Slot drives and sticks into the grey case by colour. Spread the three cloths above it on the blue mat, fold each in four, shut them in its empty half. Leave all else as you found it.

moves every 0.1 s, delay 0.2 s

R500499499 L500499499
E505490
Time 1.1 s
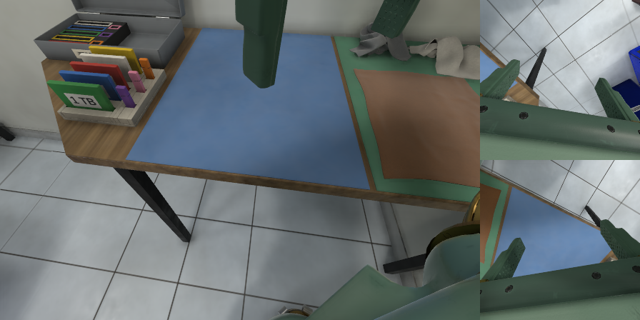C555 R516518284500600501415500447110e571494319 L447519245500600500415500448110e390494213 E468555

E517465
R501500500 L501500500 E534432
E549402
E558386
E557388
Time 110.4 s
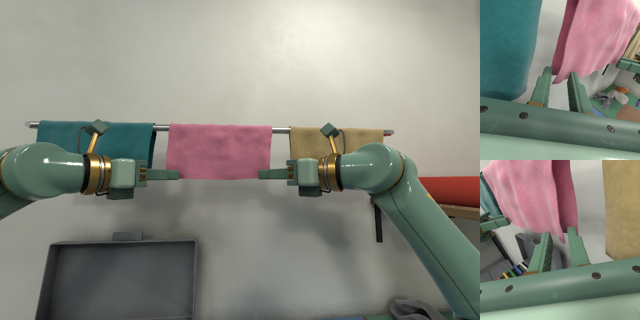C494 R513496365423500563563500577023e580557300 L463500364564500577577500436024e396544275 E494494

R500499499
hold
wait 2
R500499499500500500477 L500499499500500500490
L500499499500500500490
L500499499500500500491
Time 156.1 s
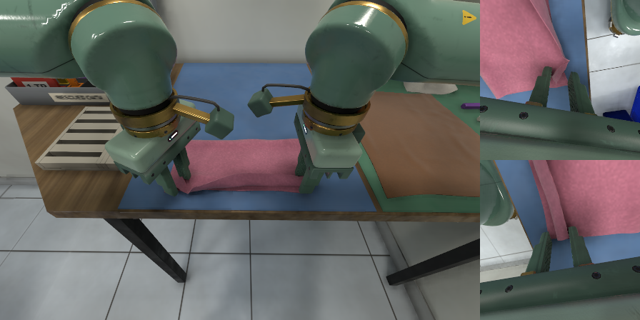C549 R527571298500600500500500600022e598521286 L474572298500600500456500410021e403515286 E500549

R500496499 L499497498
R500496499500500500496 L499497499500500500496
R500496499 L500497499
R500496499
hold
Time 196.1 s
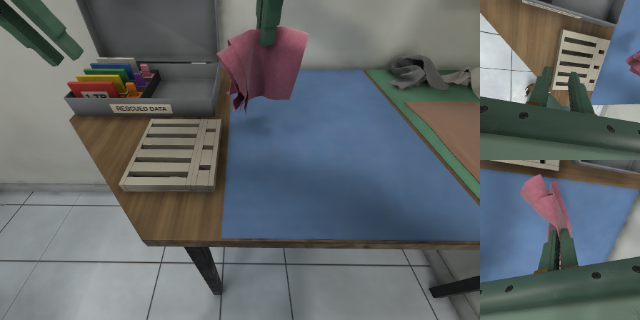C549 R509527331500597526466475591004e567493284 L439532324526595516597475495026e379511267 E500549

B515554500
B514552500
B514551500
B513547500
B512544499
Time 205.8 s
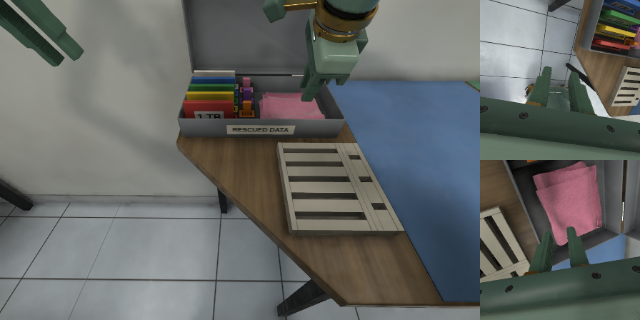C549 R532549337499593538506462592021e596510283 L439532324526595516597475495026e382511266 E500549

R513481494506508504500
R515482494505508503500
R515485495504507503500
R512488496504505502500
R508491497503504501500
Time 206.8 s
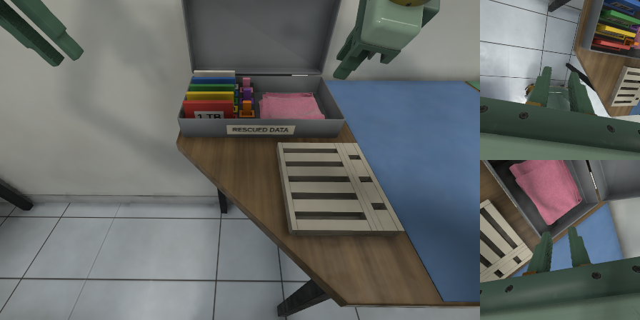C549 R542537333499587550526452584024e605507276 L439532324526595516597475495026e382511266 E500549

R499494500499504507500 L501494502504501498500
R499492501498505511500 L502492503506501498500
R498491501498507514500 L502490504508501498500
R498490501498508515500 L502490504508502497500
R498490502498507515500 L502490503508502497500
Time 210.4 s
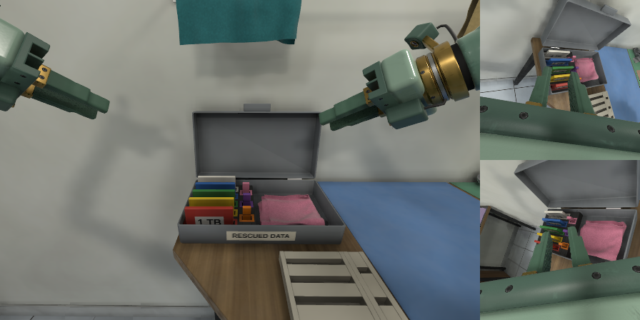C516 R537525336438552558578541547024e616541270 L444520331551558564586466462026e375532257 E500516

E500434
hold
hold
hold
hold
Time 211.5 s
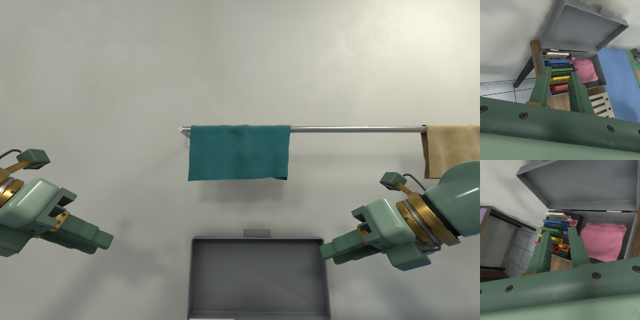C494 R537530340437550560578539549024e615549273 L446527335552554566585468459026e375541260 E500494

R495475514514498501500 L515480516515505498500
R494474515515498501500 L515480516515505498500
R495474515515498501500 L515480515515504498500
R495474514514498501500 L516479515515504498500
R495474513514498501500 L516480515514504498500
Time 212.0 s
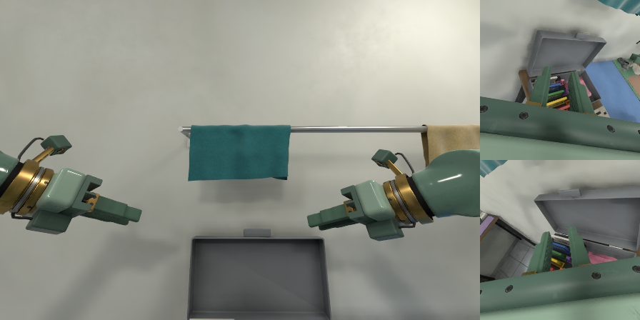C494 R534517348434532568575526561024e611549277 L454516344560534572580477445026e379542266 E500494

R495475514515498501500 L515480515514504498500
R495475514515498502500 L515480514515504498500
R495475513514499502500 L515480514515504498500e510503511
R495477512513499501500 L514481513514504498500
R496479510512498501500 L512484511512504498500
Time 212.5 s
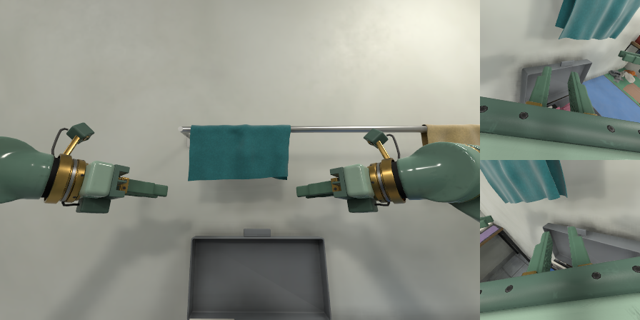C494 R531503356431512571572510569024e605549281 L463506352567512574575492434026e385544273 E500494

R497483508509499501500 L509487508509503498500
R498489505506499501500 L506491506506502498500
R499493502504500500500 L503494502504501499500
hold
hold
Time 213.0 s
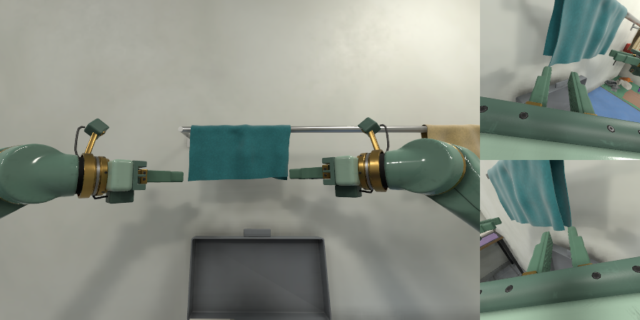C494 R530496360429501571571500571024e601548284 L467500357570500571571500430026e390545277 E500494

hold
R499499500 L501499502
R497498502 L502500506
R494498505 L503500510
R492499506 L504500512
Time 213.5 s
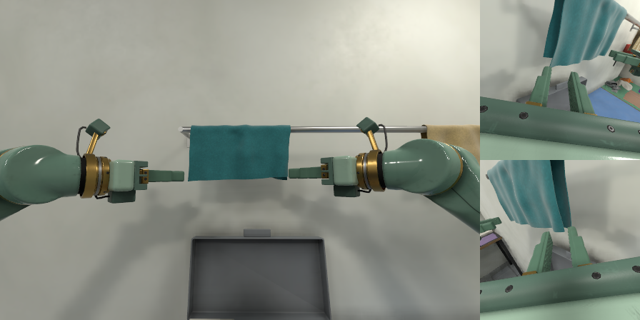C494 R529496361429500571571500571024e601548284 L468500358570500571571500430026e391545278 E500494

R491499507 L506500511
R490498508 L509500510
R490499508 L509499510
R491499507 L509499509
R494499505 L508499506
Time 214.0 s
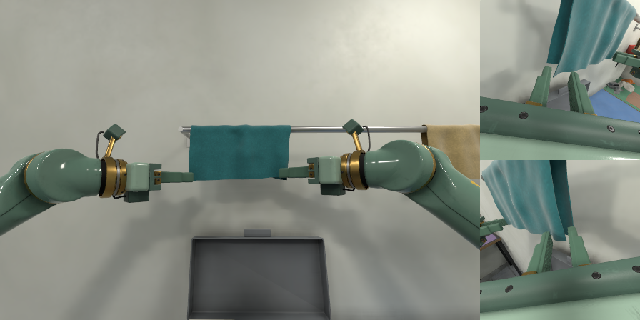C494 R524496365429500571571500571024e595547287 L471501365571500571571500429026e396545282 E500494

R496499503 L505499504
hold
L501499499
hold
R500499499
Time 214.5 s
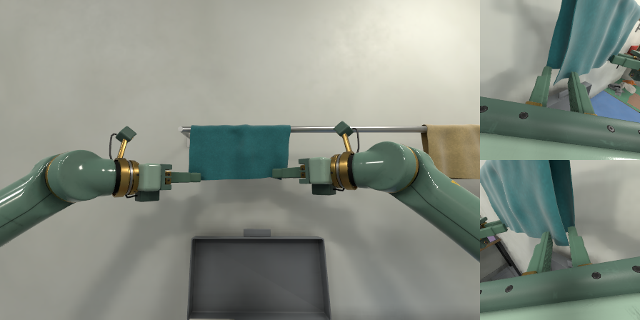C494 R522496367429500571571500571024e593546288 L474501367570500571571500430026e399544284 E500494

hold
R500499499500500500490 L500499499500500500486
R500499499500500500490
R500499499500500500492 L501498500500500500488
R499499499500499500493 L501499501
L501499500
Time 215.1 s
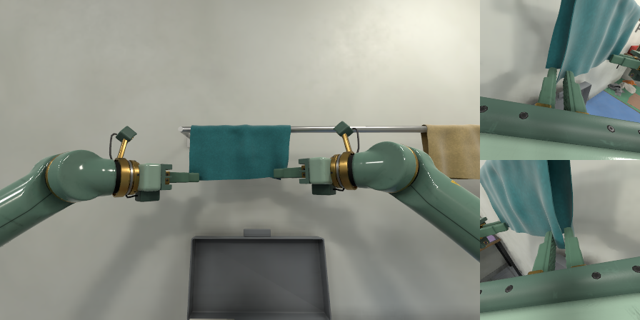C494 R522496367429500571571500571006e593546288 L474501367570500571571500430002e399544284 E500494

R500499499500500500495
hold
hold
hold
hold
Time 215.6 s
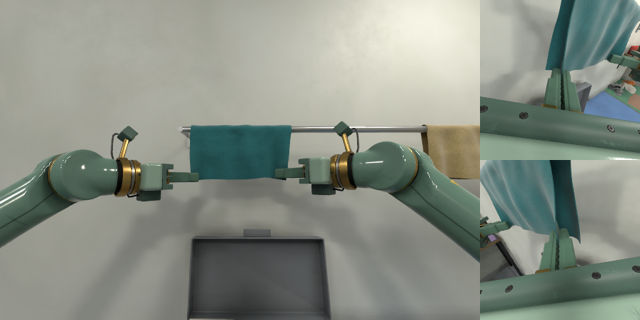C494 R522496367429501570570500571002e593546288 L474501368570500571571500430002e399544284 E500494

hold
hold
hold
R500496493498500500500 L500496493498500500500
R501492486495500500500 L500492486494500500500
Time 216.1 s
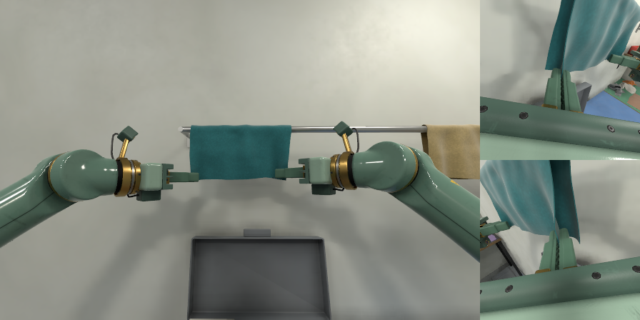C494 R522495367429501570570500571002e593546288 L474501368570500571571500430002e399544284 E500494

R501488479492500500500 L500486478491500500500
R501486476489500500500 L500484474489500500500
R500485475488500500500 L500483474488500501500
R500484475488500500500 L500482474488501501500
R500482475490500500500 L501481474490501500500
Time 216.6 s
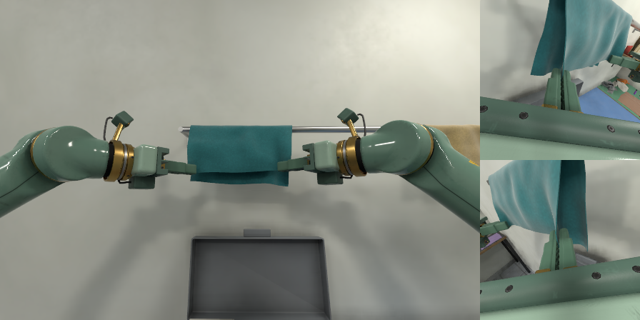C494 R522491359429510570570510570002e595538285 L474495358570510571571490431002e397535280 E500494

R500482476492500500500 L501481475492500500500
R500480477493500500500 L500479476493500500500
R500478477494500500500 L500477477494500500500
R500478478495500500500 L501477477495500500500
R500478478495500500500 L501477477495500500500
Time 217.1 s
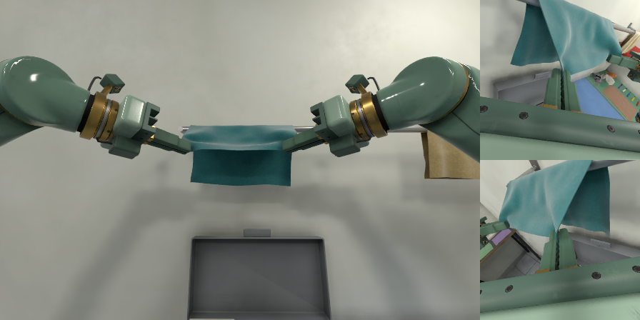C494 R522481346429522567570522568002e594526281 L474484346570522568571478433002e399524276 E500494

R500478477495500500500 L500478477494500500500
R500478477495501500500 L500478477495500500500
R500479476496501500500 L501479476496500500500
R500480475497500500500 L500480475497500500500
R500481475 L500481474
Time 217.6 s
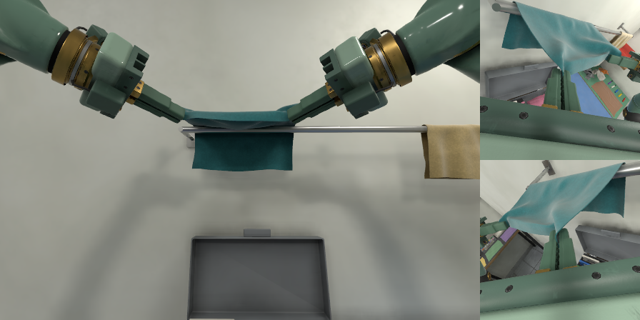C494 R522470334429528565571528565002e592515275 L474472333570528565571472436002e402513270 E500494

R500482475 L500482474e504490493
R500482474 L501482474e505492495
R500483474 L501483474e506492496
R500484474 L500484474e504491494
R500486477499500501500 L500487477e504492495
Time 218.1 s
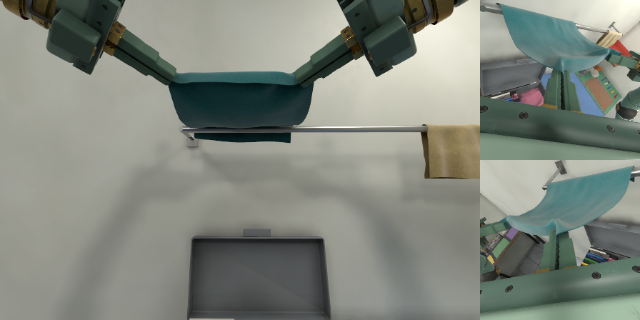C494 R522460320429529564571529564002e591507268 L474462320570530565571470436002e404507266 E500494

R500489482 L501491482e504495497
R500493488 L501493487e503496498
R500496493 L500496493
hold
hold
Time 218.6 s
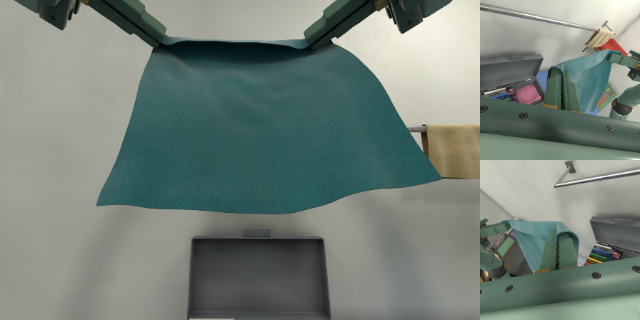C494 R522454310429529564571530564002e591503265 L475457310570529565571471436002e406505264 E500494

hold
hold
hold
hold
hold
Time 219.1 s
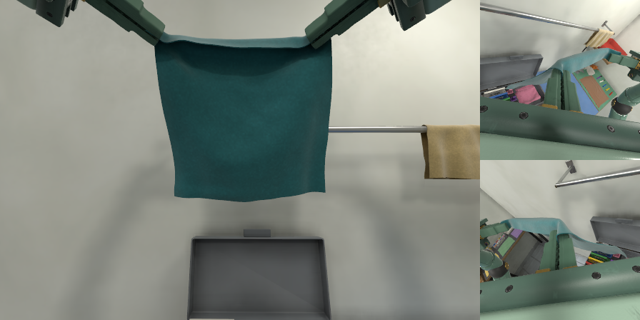C494 R522454310429529564571530564002e591503265 L474457310570529565571470436002e406505265 E500494

hold
hold
hold
hold
hold
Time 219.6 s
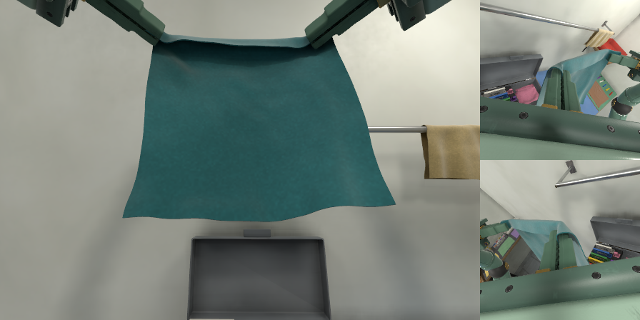C494 R522454310429529564571530564002e591503265 L474457310570529565571470436002e406505265 E500494

hold
hold
hold
hold
hold
